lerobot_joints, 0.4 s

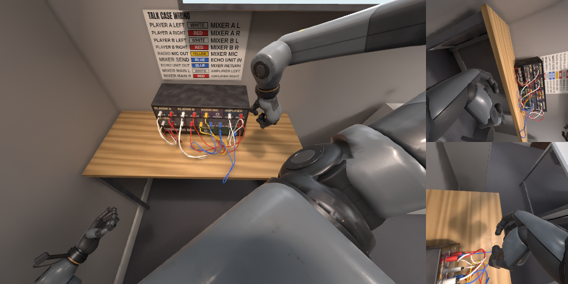R joints 31 139 -47 127 -66 71 -5, 342 -419 1071, 48 -1 -88, -84 -29 -46, 13, tips 18 26 107, 26 66 109, 6 44 75, -13 40 67. L joints -1 53 -47 76 -9 54 158, 424 200 825, -11 -98 19, -85 19 49, 12, tips 17 -26 108, 26 -66 109, 6 -44 75, -13 -40 67. Torso joints 696. Base. Head -35 52. Camera 111 -43 1444, 50 -36 -79, -58 -82 0
{"right_j1.pos": 31.1, "right_j2.pos": 138.7, "right_j3.pos": -46.9, "right_j4.pos": 126.8, "right_j5.pos": -65.7, "right_j6.pos": 71.2, "right_j7.pos": -5.2, "right_grip.pos": 13, "right_thumb_x.pos": 17.7, "right_thumb_y.pos": 26.3, "right_thumb_z.pos": 107.3, "right_index_x.pos": 25.7, "right_index_y.pos": 66.4, "right_index_z.pos": 108.9, "right_middle_x.pos": 5.6, "right_middle_y.pos": 44.2, "right_middle_z.pos": 74.6, "right_ring_x.pos": -13.1, "right_ring_y.pos": 40.5, "right_ring_z.pos": 66.6, "left_j1.pos": -1.1, "left_j2.pos": 53.4, "left_j3.pos": -47.2, "left_j4.pos": 76.1, "left_j5.pos": -8.9, "left_j6.pos": 54.4, "left_j7.pos": 157.6, "left_grip.pos": 13, "left_thumb_x.pos": 17.4, "left_thumb_y.pos": -26.2, "left_thumb_z.pos": 107.6, "left_index_x.pos": 25.7, "left_index_y.pos": -66.0, "left_index_z.pos": 108.7, "left_middle_x.pos": 5.6, "left_middle_y.pos": -43.7, "left_middle_z.pos": 75.0, "left_ring_x.pos": -13.1, "left_ring_y.pos": -40.4, "left_ring_z.pos": 66.7, "t1.pos": 696.2, "forward.pos": 0.0, "left.pos": 0.0, "turn_left.pos": 0.0, "pan.pos": -35.3, "tilt.pos": 52.1}

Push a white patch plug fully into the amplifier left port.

{"done": true}
